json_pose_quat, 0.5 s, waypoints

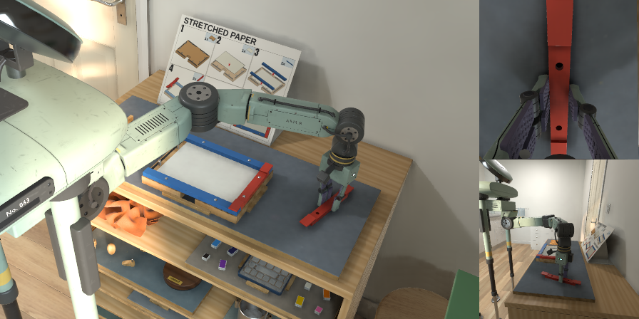R 736 -386 39, 0 0 -100, -19 -98 0, 23. Base. Camera -294 -657 981, 69 37 -63, 53 -84 8
{"arm": {"position": [0.736, -0.386, 0.039], "rotation": [0.000, -0.995, 0.096, -0.001], "gripper": 0.023}, "base": [0.000, 0.000, 0.000]}

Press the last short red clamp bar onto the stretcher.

{"arm": {"position": [0.735, -0.379, 0.076], "gripper": 0.000}}
